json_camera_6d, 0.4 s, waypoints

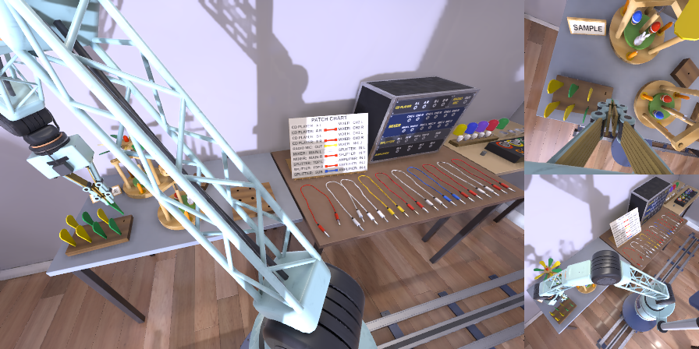R -580 87 761, 14 72 68, 90 -39 22, 1. Base. Camera 722, 0 -77 -64
{"arm": {"position": [-0.580, 0.087, 0.761], "rotation": [-0.417, -0.580, 0.699, 0.897, -0.386, 0.215], "gripper": 0.001}, "base": [0.000, 0.000, 0.000]}

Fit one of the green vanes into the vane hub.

{"arm": {"position": [-0.543, 0.066, 0.705], "rotation": [-0.664, -0.387, 0.639, 0.520, -0.854, 0.024], "gripper": 0.000}, "base": [0.000, 0.000, 0.000]}
